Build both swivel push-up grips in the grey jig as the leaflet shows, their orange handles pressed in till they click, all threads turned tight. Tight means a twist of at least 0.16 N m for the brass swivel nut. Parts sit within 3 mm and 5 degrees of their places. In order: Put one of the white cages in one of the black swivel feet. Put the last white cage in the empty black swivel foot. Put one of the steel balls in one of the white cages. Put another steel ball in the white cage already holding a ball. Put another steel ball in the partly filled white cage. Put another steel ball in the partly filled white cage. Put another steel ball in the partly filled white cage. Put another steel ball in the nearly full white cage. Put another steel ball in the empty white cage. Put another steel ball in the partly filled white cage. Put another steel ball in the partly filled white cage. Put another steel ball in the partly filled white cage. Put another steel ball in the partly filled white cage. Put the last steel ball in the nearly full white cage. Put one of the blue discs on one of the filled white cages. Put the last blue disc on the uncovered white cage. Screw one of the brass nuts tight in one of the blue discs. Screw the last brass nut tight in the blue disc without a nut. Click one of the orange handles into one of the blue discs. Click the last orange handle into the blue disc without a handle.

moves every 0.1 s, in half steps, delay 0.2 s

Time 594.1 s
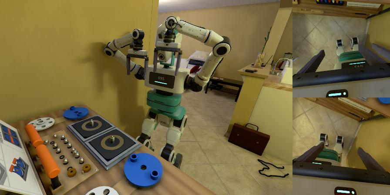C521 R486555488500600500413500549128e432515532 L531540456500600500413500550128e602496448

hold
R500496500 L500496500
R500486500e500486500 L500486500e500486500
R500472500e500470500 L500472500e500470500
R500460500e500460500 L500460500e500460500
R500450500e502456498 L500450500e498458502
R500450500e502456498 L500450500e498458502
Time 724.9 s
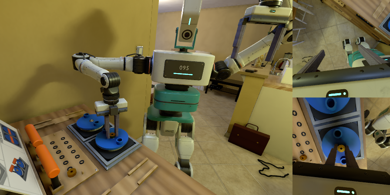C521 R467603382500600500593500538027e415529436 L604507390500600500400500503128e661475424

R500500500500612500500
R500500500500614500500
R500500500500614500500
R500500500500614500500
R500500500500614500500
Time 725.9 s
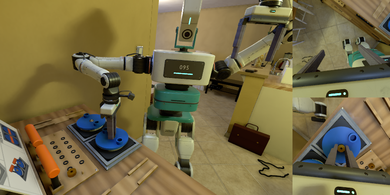C521 R467603382500600500482500402027e415528436 L605507390500600500400500503128e661475424

hold
hold
R500500500500500500511
hold
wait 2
R500500500500492500500
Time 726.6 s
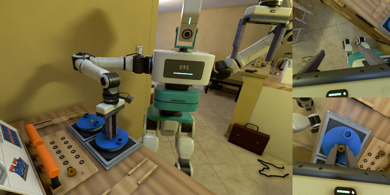C521 R467603382500600500454500411027e415529436 L604507390500600500400500503128e661475424

R500500500500454500500
R500500500500412500500
R500500500500392500500
R500500500500388500500
R500500500500388500500e500494500 Le500502500
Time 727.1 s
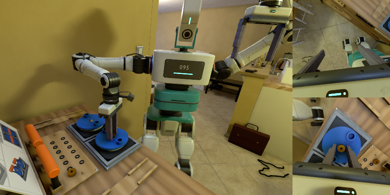C521 R467603382500600500487500401038e415529436 L604507390500600500400500503128e661475424

R500500500500388500500
R502500500500388498500
R500500502500388498500
R498500500500388500500
R500500500500388500500
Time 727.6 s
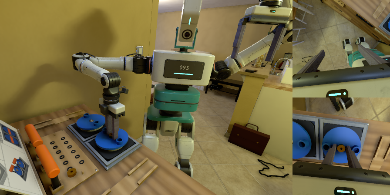C521 R467603382500600500580500440038e415528436 L605507390500600500400500503128e661475424

R500500498500388500500
R500500498500390500500e500494500 Le500502500
R500500500500390500500
R500500500500388500500
R500500500500388500500
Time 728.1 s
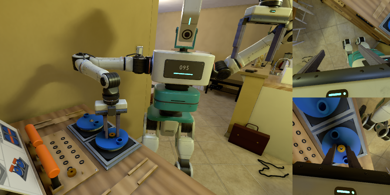C521 R467603382500600500592500540038e415528436 L604507390500600500400500503128e661475424

R500500500500388498500
R500500500500388498500
R500500500500388500500e500496500
R500500500500388500500
R500500500500388500500
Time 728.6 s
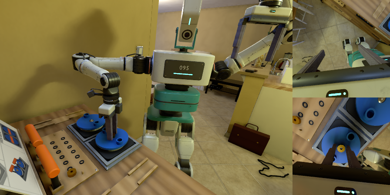C521 R467603382500600500510500599038e415529436 L604507390500600500400500503128e661476424

R500500500500390500500
R500500500500390500500
R500500500500388500500
R500500500500388500500e500494500 Le500502500
R500500500500388500500
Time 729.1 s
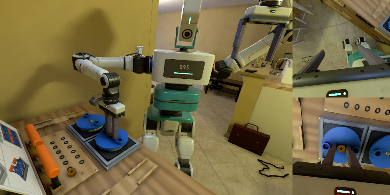C521 R467603382500600500419500558038e415529436 L604507390500600500400500503128e662475424

R500500500500396500482
R500500502500436500500
R500500500500478500500
R500500500500496500500
hold
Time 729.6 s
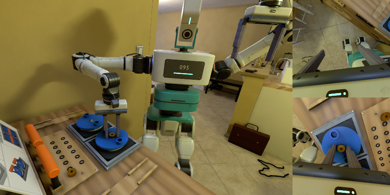C521 R467603382500600500404500471038e415528436 L604507390500600500400500503128e661475424

hold
hold
hold
hold
hold
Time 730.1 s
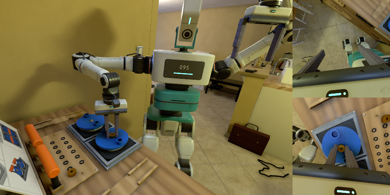C521 R467603382500600500405500470027e415528436 L604507390500600500400500503128e661475424

R500500500500546500490
R500500500500592500500
R500500500500606500500
R500500500500606500500
R500500500500608500500e500494498 Le500502500
R500500500500608500500
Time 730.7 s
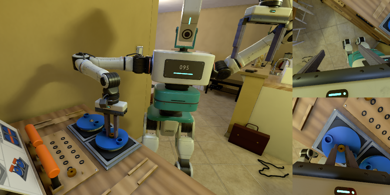C521 R467603382500600500405500532027e415529436 L604507390500600500400500503128e661475424

R500500500500608500500
R500500500500608500500
R500500500500608500500
R500500500500608500500
R500500500500608500500
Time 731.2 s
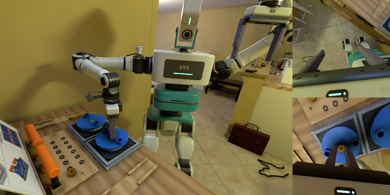C521 R467603382500600500478500598027e415528436 L604507390500600500400500503128e661475424

R500500500500608500500
R500500500500608500500e500494498 Le498500500
R500500500500608500500
R500500500500608500500
R500500500500608500500
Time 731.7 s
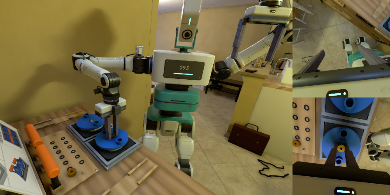C521 R467603382500600500572500569027e415528436 L604507390500600500400500503128e661475424

R500500500500608500500
R500500500500608500500
R500500500500608500500
R500500500500608500500e498496500
R500500500500608500500
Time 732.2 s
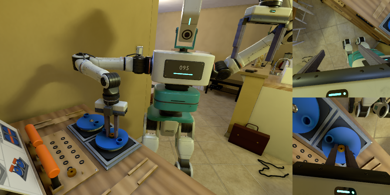C521 R467603382500600500597500475027e415529436 L604507390500600500400500503128e661476424

R500500500500604500500
R500500500500584500500
R500500500500564500500
R500500500500556500500
R500500500500554500500
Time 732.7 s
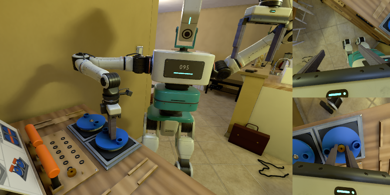C521 R467603382500600500541500409027e415529436 L604507390500600500400500503128e662475424

R500500500500554500500
R500500500500550500500
R500500500500532500500
R500500500500498500500
hold
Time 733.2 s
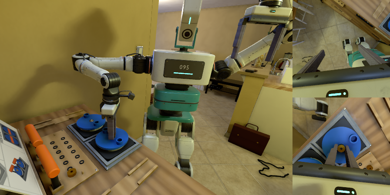C521 R467603382500600500497500400028e415529436 L604507390500600500400500503128e662475424

hold
hold
hold
R500500500500500500511
hold
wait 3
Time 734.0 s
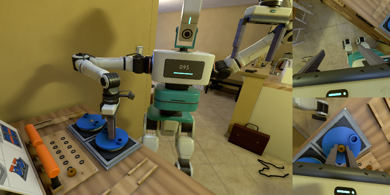C521 R467603382500600500500500400031e415529436 L604507390500600500400500503128e662475424

R500482500
R498458498
R491452487500474500500
R483462474500440500500
R478480465500414500500
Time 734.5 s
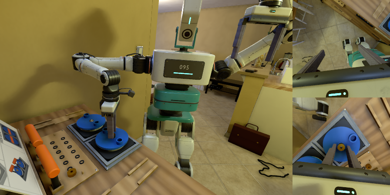C521 R467599382500600500500500400038e415528437 L604507390500600500400500503128e662475424

R474494461500400500500
R472502461500396500500
R474504461500396500500e504498482
R474504461500394500500e504496482
R474504461498394500500e504498482
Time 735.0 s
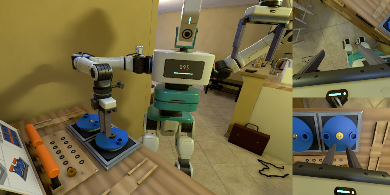C521 R461594373500600500571500429038e416528433 L604507390500600500400500503128e662475424

R474504461498394500500e504500482
R472502461498394500500e506500481
R474502461498394500500e506500481
R474502461498396500500e507500479
R475502459498396502500e509500477
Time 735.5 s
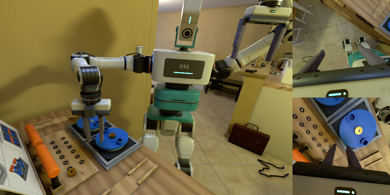C521 R454595362501600501598499521038e418528428 L604507390500600500400500503128e662475424

R474504461498394502500e509502477
R474504461500394500500e509502477
R474504461500394500500e511500475
R474506461498394500500e511500475
R474510463498394500500e511502475
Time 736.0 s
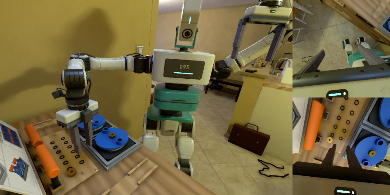C521 R447596351500600500536500593038e421528421 L604507390500600500400500503128e662475424

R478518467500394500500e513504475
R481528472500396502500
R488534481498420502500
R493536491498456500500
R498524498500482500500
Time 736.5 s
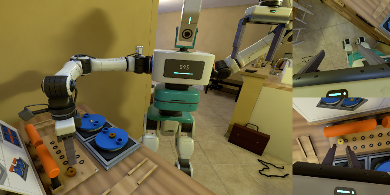C521 R440600341500600501441500581038e424529414 L604507390500600500400500503128e662475424

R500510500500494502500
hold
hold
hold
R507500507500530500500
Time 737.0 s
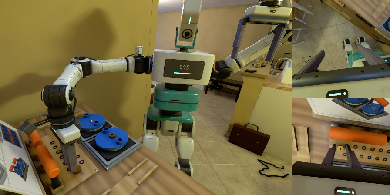C521 R440605340500600500425500566038e425531414 L605507390500600500400500503128e662475424

R513498512500558500500
R516500516500568500500
R516502516500568498500
R515506514500568498500
R513512512500568500500
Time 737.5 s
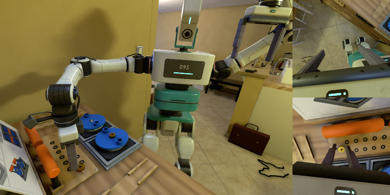C521 R442605343500600500452500588038e424531415 L604507390500600500400500503128e662475424

R509522509500556500500
R505530507500538500500
R504534502500520500500
R502530500500506500482e502504496
R500518500e500496500
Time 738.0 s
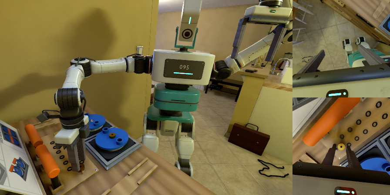C521 R445610346500600500504500600038e423533417 L604507390500600500400500503128e662475424

hold
hold
R500500500
hold
R500496500
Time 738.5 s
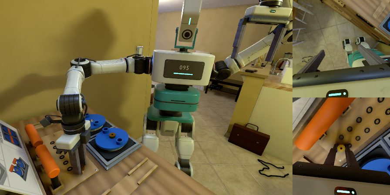C521 R445614345500600500507500600029e423533416 L604507390500600500400500503128e661475424

R500476500500498500500
R500448502498492500500
R499424512500474500500
R495414528500456500500
R488428555500448500500
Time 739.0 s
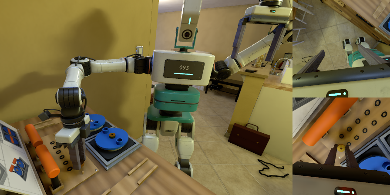C521 R445606346500600499502501600029e423531417 L604507390500600500400500503128e661475424

R483450581502446500500
R481472596502444498500
R480488602502444498500
R478496604502444500500
R478498606502444500500
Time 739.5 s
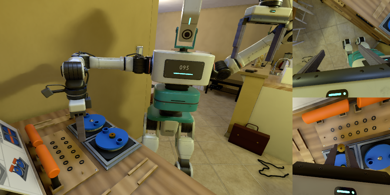C521 R441592365500600499453501588029e416528434 L604507390500600500400500503128e661475424

R478498606502446500500
R480496604502446500500
R480496600502448500500
R481498596502450500500e521508599 Le500498500
R482498583502456498500e524510585
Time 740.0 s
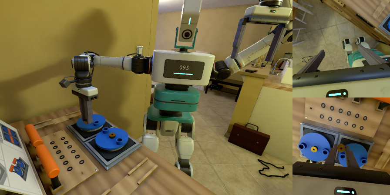C521 R435590393500600499415501553029e414528463 L604507390500600500400500503128e661475424

R486498569502464498500e524506567
R490500553502472500500e522506555
R491500539502480502500
R496498520502488500500
hold
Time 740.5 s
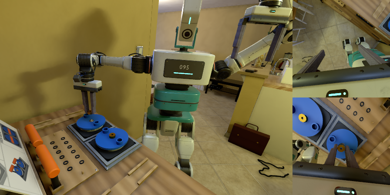C521 R431590413500600499402501521029e420531486 L604507390500600500400500503128e662475424

R500500500500500500500
hold
hold
R498518500
R498536500
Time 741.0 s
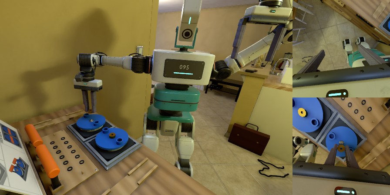C521 R431590414500600500402500518029e421531489 L604507390500600500400500503128e662475424

R498542500
R500538500
R500528500
R500520500
R500514500
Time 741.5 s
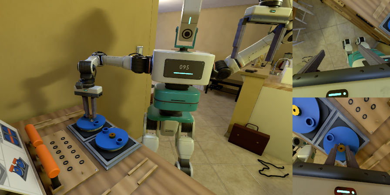C521 R431599414500600500402500518029e422530489 L604507390500600500400500503128e662475424

R500510500
R500506500
hold
hold
R500504500500548500500e502510502
R500504500500598500500
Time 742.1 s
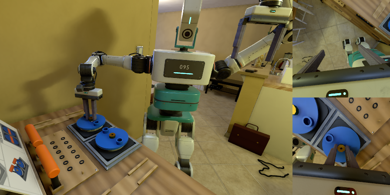C521 R431601414500600500402500518029e422529489 L605507390500600500400500503128e662475424

R500504500500616500500e500504498
R500504500500616500500
R500504500500616500500e500504500
R500504500500616498500
R500504500500616498500e502506502
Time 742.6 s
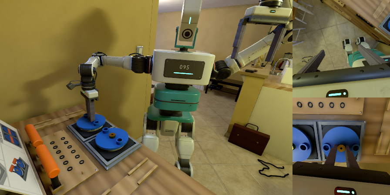C521 R431601414500600500443500582029e422530489 L605507390500600500400500503128e662475424

R500504502500616500500
R500504502500616500500e502506500
R500504502502616498500
R500504502500616498500e502506500
R500504502500616500500
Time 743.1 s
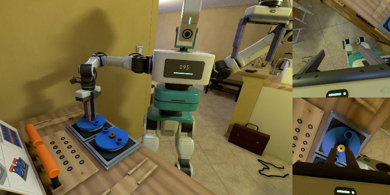C521 R431601414500600499546501589029e422531489 L605507390500600500400500503128e662475424

R500504502502616500500e500508502
R500504502502616498500
R500504502502618498500
R502502502502618498500e500506500
R502502502500616500500
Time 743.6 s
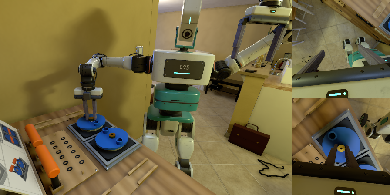C521 R431602414500600499600500500029e422533489 L605507390500600500400500503128e662475424

R502502502500616500500
R502502502500616498500e502504502
R502502500502616498500
R502502500502616498500e498506498
R502502500500614498500
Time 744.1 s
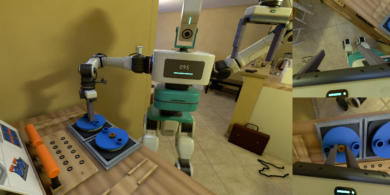C521 R431602414500600499546499411029e422533489 L605507390500600500400500503128e662475424

R502502500500614498500e502506502
R502502500500616498500
R502502500500616498500e500504496
R500502500502608498500
R500502500500566498500e500506496
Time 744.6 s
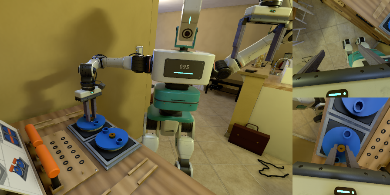C521 R431602414500600499443499418029e422534489 L604507390500600500400500503128e662475424

R500502500500524500500
hold
hold
R500502500500498500510
R500502500500498500509
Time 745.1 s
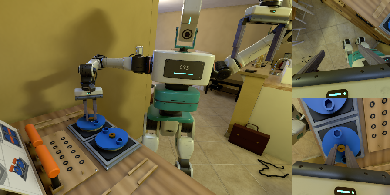C521 R431602414500600500409500458029e422535489 L605507390500600500400500503128e661475424

hold
hold
R500502500500492500500
R500500500500450500500
R500500500500406500500e500500500
R500500500500386500500
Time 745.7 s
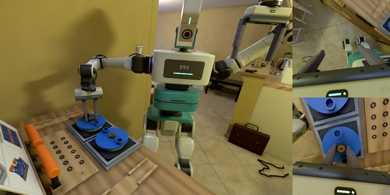C521 R431602414500600500413500451038e422535489 L604507390500600500400500503128e661475424

R500500500500382500500e500500502
R500500500500380500500
R500498500498380500500
R500500500498382500500e502500502
R500500500500382500500
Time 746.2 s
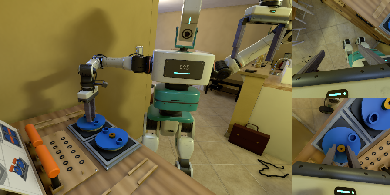C521 R431602414500600500502500400038e422534489 L604507390500600500400500503128e662475424

R500500500500382500500e498498498
R500500500498382500500
R500500500498380500500e502500502
R500500500500380500500
R500500500500382500500e498496498
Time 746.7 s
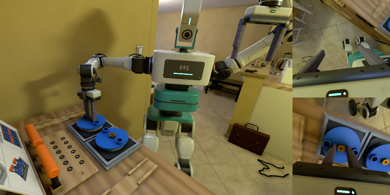C521 R431602414501600500591499459038e422533489 L604507390500600500400500503128e661476424

R500500500498382500500
R500500500498382500500e502498502
R500500500500382500500
R500500500500382500500e498498496
R500500500500380500500
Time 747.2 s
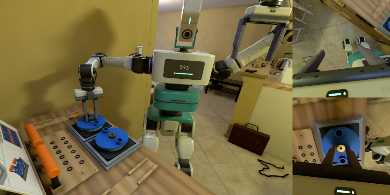C521 R431602414501600500577500564038e422532489 L604507390500600500400500503128e661475424

R500500502500380500500e502502504
R500500500498382500500
R500500500498382500500
R500500500500390500482e498498496
R500500500500432500500
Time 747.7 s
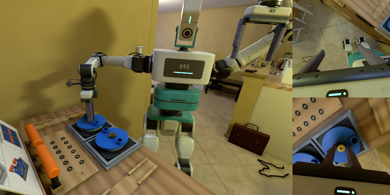C521 R431602414501600499475501597038e422531489 L604507390500600500400500503128e662474424

R500500500500476500500
R500500500
hold
hold
R500500500500508500500
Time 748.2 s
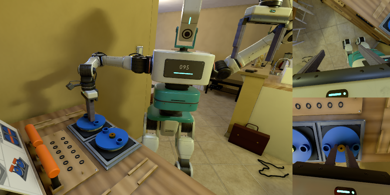C521 R431602414501600500438501578028e422530489 L604507390500600500400500503128e662475424

R500500500500550500500
R500500500500594500490e502504502
R500500500500614500500
R500500500502618500500e498506498
R500500500502618500500
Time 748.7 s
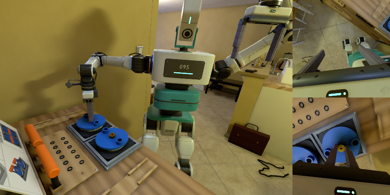C521 R431602414501600499481501598027e422531489 L604507390500600500400500503128e662475424

R500500500502620500500e500508502
R500500500502620500500
R500500500502618500500
R500500502500618498500e502504500
R500500502500620498500
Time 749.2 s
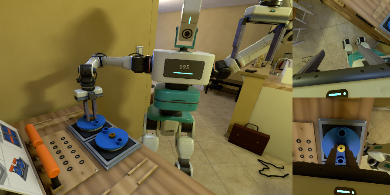C521 R431602414500600500580500560027e422532489 L604507390500600500400500503128e662475424

R500500500502620498500e498508496
R500500500502618498500
R500500500500618500500e500504498
R500500500500618500500
R500500500500620498500e502510500
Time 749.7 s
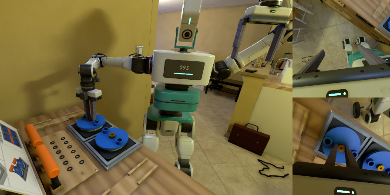C521 R431602414500600500589500454027e422533489 L604507390500600500400500503128e661475424

R500500500500620500500
R500500500500618500500e500502498
R502500500502618498500
R502500500500620498500e502508502
R502500500500618500500
